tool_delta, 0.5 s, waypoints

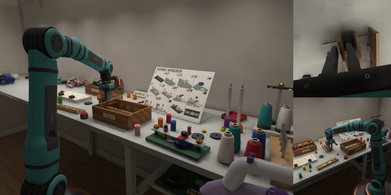R -275 378 1312, 0 100 0, -79 0 62, 18. Base. Camera 1220, 0 26 96, 100 1 0

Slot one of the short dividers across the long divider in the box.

R501498476500500500482 B500500500
